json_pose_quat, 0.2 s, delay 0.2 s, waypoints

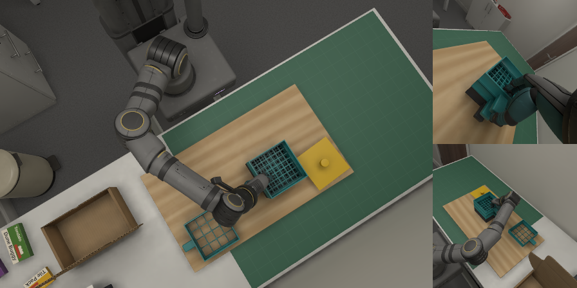R 510 35 115, 1 2 -100, -1 100 2, 40, tips 12 10 104, 18 62 106, 3 63 105. Base. Camera 464 -72 1045, -12 7 -99, 52 86 0
{"arm": {"position": [0.510, 0.035, 0.115], "rotation": [0.003, -0.004, 1.000, 0.011], "gripper": 0.040, "thumb": [0.012, 0.010, 0.104], "index": [0.018, 0.062, 0.106], "middle": [0.003, 0.063, 0.105]}, "base": [0.000, 0.000, 0.000]}

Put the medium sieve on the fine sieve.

{"arm": {"position": [0.510, 0.035, 0.135], "gripper": 0.045, "thumb": [0.012, 0.007, 0.104], "index": [0.018, 0.067, 0.106], "middle": [0.003, 0.067, 0.105]}, "base": [0.000, 0.000, 0.001]}
